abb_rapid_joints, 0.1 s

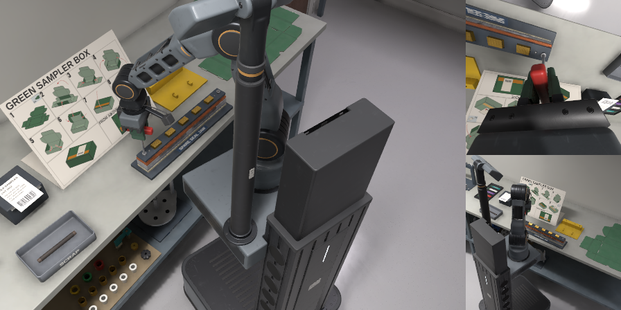R joints -42 9 124 0 48 1, 322 239 168, 0 -1 -100, -67 75 0, 17. Torso joints 490. Base. Camera -544 569 1168, 50 -38 -77, -59 -81 2
MoveAbsJ [-42.4,9.0,123.7,-0.3,47.8,0.9], vmax, fine, tool0;
g_MoveTo 17.2;
Set_torso [489.8];
Set_base [0.0,0.0,0.0];

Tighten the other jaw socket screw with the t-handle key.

MoveAbsJ [-42.3,9.2,123.8,0.1,47.6,28.0], vmax, fine, tool0;
g_MoveTo 0.0;
